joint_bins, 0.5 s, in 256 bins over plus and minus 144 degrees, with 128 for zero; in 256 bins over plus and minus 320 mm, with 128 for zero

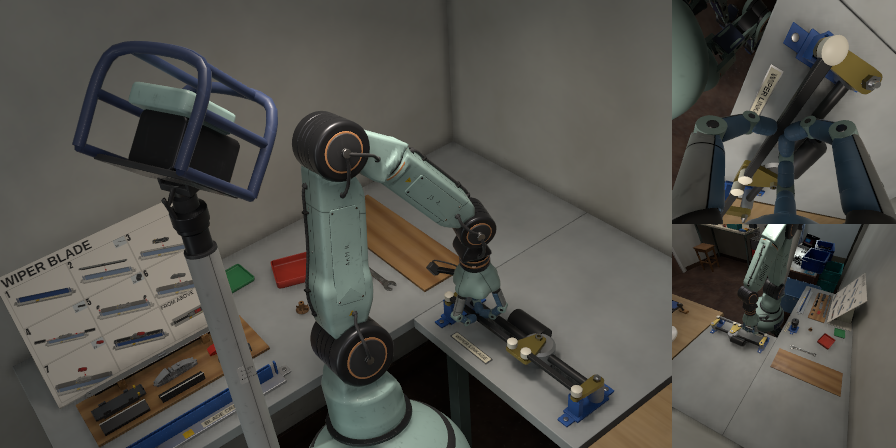R joints 83 1 140 20 36 -21, 27 -300 62, 1 -5 -100, 21 -98 5, 6, tips 0 -17 132, 5 6 132, -5 6 132. Torso joints 148. Base. Camera -1026 301 1227, 77 -24 -59, -39 -91 -13

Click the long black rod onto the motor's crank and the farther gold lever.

128 126 127 127 130 129 12 128 126 130 130 129 131 126 129 131 128 128 128 128
